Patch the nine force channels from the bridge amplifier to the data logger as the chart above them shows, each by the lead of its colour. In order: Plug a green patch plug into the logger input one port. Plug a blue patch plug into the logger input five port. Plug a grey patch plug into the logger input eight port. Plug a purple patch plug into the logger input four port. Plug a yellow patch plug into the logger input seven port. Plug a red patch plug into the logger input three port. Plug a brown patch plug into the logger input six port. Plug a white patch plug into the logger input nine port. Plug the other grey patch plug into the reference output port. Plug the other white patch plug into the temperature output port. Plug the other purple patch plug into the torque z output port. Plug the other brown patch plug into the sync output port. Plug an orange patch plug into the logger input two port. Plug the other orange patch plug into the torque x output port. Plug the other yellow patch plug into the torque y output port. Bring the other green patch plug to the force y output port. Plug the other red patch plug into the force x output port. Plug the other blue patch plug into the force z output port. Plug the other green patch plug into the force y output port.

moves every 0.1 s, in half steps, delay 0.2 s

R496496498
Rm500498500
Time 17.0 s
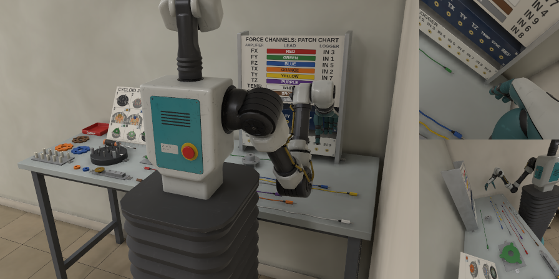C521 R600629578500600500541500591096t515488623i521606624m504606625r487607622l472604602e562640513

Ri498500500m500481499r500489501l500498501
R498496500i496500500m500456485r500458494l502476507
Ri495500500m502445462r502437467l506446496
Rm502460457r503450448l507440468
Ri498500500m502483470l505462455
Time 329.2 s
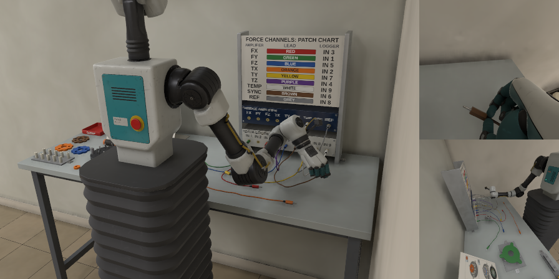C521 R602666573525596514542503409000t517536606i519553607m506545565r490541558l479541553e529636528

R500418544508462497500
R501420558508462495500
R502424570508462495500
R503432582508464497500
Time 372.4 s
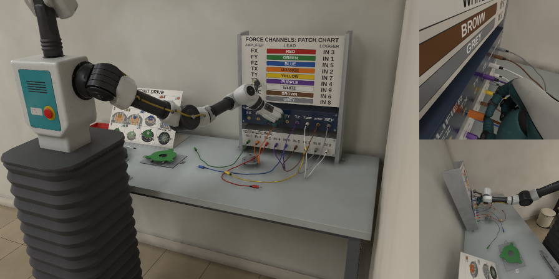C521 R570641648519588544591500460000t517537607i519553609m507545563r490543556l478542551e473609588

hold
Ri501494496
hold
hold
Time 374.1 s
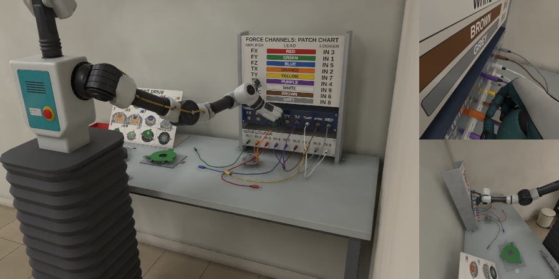C521 R570641650519588544591500459000t517537606i519553608m507545563r490543556l478542551e473605592

R498498496
R495498494
R495498494500500500500
hold
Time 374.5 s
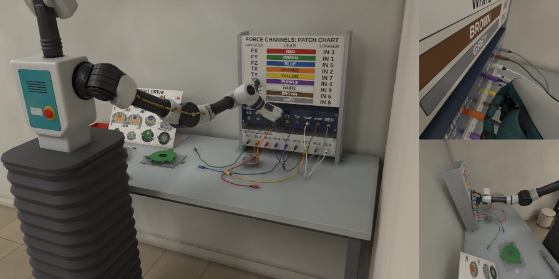C521 R570641650519587544592500460000t517537606i519553608m507545563r490543556l478542551e473607590

Rt501507497i501493496r500501499
Rt501505498i501495497
Ri501494497m500500501r499500500l501500501
R496496498t500504498i501496498r500499501
R498496502t500500499i500502499m500499505r500498504l501498503
R498496504t499495499i499509499m500499508r500498507l501498506
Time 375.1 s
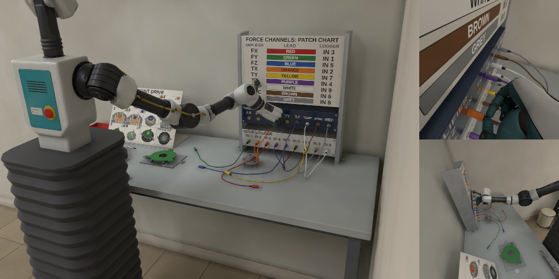C521 R570641650519588544591500460000t518536607i519553608m507545563r490543556l478542551e473608589

Rt499493501i498512500m500499505r500499504l501498507
Rt500493501r500500502l500499505
Rt500497500m500500502r500500502
Ri500501500m499500504l500500501
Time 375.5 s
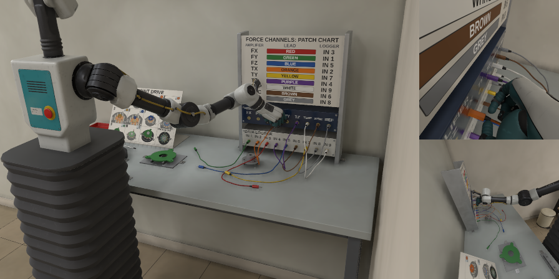C521 R570641650519588544591500460007t517531607i518562608m507544570r490541562l479539558e473607590

Rr500500502
R496488496m500500502r500500502
R493482493m500500501
R493474487r500499501
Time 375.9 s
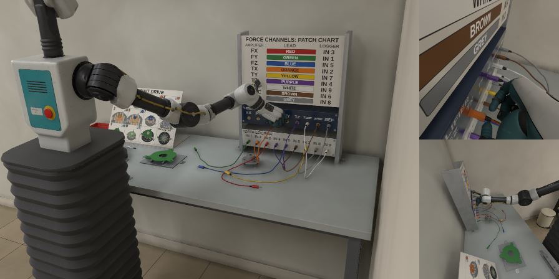C521 R570641650519588544591500460010t517529606i518565608m506543573r490541564l479539559e473607590

R490468481r500499501
R485460471
R480458462
R475458448
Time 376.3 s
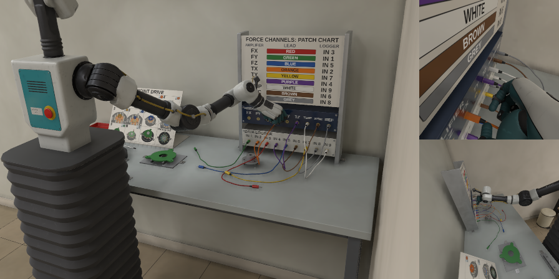C521 R569637648520587544591500460010t517529606i518565608m506543574r490540566l479539559e473609588

R471458440
R468468439
R469476443
R473486450
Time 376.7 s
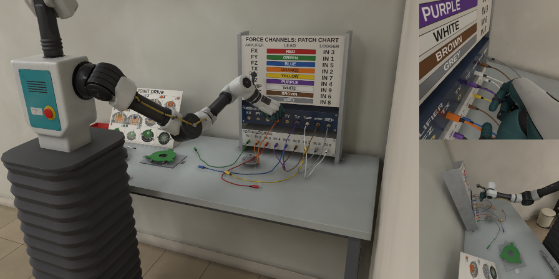C521 R564629636520587544591500459010t517529606i518565608m506543574r490540566l479539559e475616573

R480488462
R488492479
hold
hold
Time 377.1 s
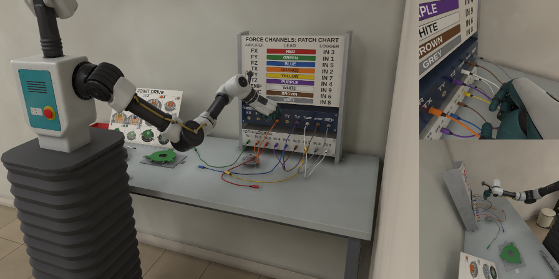C521 R560627629520587544591500459010t517529606i518565608m506543574r490540566l479539559e477618564

hold
hold
hold
B500493500
B500483500
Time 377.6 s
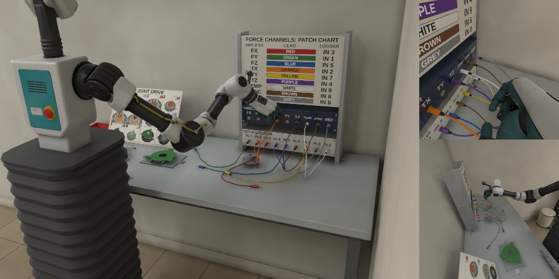C521 R560627628519588544591500459010t517529606i518565608m506543574r490540566l479539559e477618562

B499475500
B499475500
B499482500
hold
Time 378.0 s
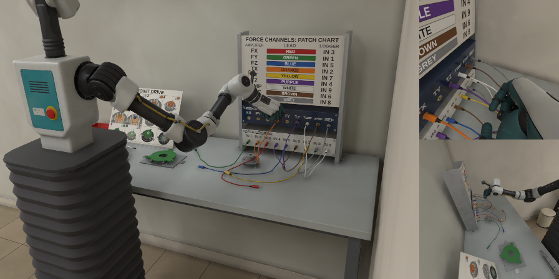C521 R567627625519588544591500459010t517529606i518565608m506543574r490540566l479539559e485617558

hold
hold
hold
hold
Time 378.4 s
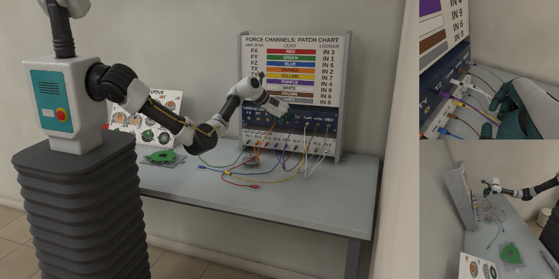C521 R569627624520587544591500460010t517529606i518565608m506543574r490540566l479539559e486618558

hold
hold
hold
hold
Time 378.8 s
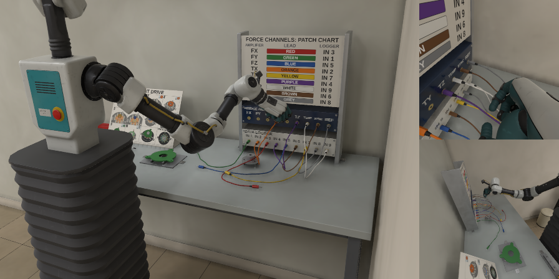C521 R570627624519588544591500459010t517529606i518565608m506543574r490540566l479539559e486617558

hold
hold
R486506495500496500500
R473514492498490500500
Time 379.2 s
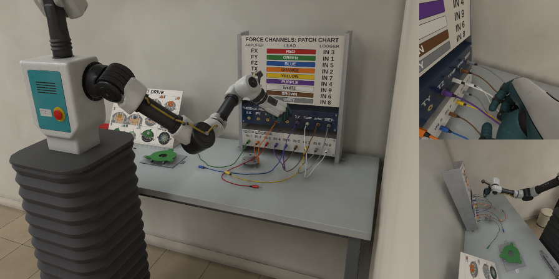C521 R569627624519588544591500459010t517529606i518565608m506543574r490540566l479539559e486618558

R461522489496482498500
R455524488494474499500
R449528489494468499500
R447530489494464499500
